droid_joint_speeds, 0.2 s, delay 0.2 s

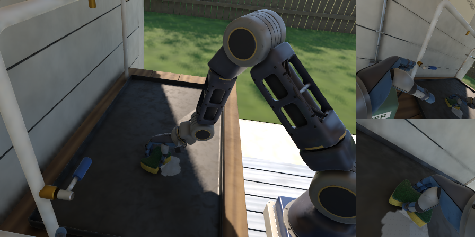R joints 29 42 -7 124 -43 -40 41, 657 -344 21, 24 23 -94, 91 -39 14, 36, tips 14 12 105, 17 60 106, 3 60 106, -11 63 103. L joints 33 20 8 128 96 74 -74, 634 113 292, 4 -96 -28, -99 0 -15, 81, tips 13 10 103, 18 -89 104, 3 -89 105, -11 -90 102. Torso joints 564. Camera 522 280 635, 8 -82 -57, -99 -15 7

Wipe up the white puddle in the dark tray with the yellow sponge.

[-0.24, -0.05, 0.13, -0.29, 0.17, 0.39, 0.15, 0.74, 0.000, 0.000, 0.000, 0.000, 0.000, 0.000, 0.000, 0.000, 0.000, 0.000, 0.000, 0.000, 0.00, 0.00, 0.00, 0.00, 0.00, 0.00, 0.00, 0.00, 0.000, 0.000, 0.000, 0.000, 0.000, 0.000, 0.000, 0.000, 0.000, 0.000, 0.000, 0.000, 0.000]
